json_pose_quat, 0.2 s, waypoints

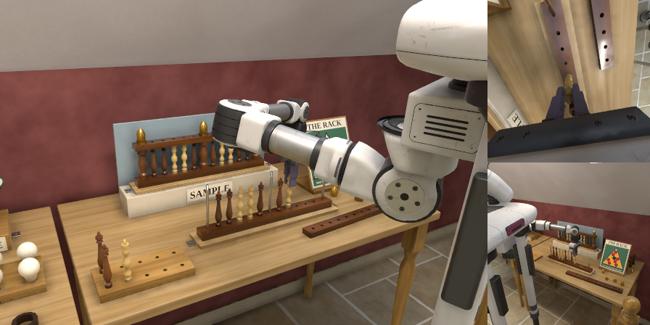R 656 -320 130, 0 0 -100, -92 39 0, 16. Base. Camera 81 684 635, 56 -74 -36, -79 -61 3
{"arm": {"position": [0.656, -0.320, 0.130], "rotation": [0.000, 0.552, -0.834, 0.001], "gripper": 0.016}, "base": [0.000, 0.000, 0.000]}

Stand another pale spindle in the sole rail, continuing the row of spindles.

{"arm": {"position": [0.657, -0.320, 0.121], "rotation": [-0.003, 0.552, -0.834, 0.001], "gripper": 0.040}}
